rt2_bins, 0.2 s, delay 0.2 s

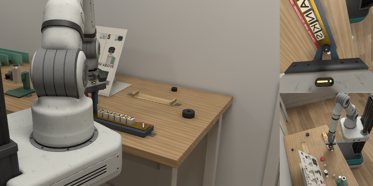R 329 253 35, 0 0 -100, -100 5 0, 24. Base. Camera -341 -649 513, 67 66 -35, 70 -71 2

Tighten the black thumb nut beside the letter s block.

0 128 128 128 128 128 128 173 128 128 128
